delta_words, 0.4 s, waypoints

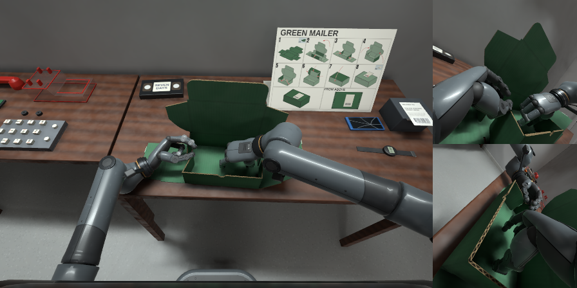R 64 618 362, -1 97 22, -99 -4 12, 45, tips 15 4 123, 27 88 125, 6 44 73, -13 40 65. L -78 560 375, 99 15 -3, -8 28 -96, 10, tips 20 -37 122, 25 -61 124, 6 -66 124, -13 -41 61. Base. Head 0 54. Camera 638, 0 81 58, 100 0 0

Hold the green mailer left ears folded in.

R right 7 up 5 near 1 tipnear 1 open 2t502500500i500501500m500500500r500500500 L right 1 down 7 away 1 tipnear 1 open 4t497505501i500499499m500502500r500500501 B500500500 E499500
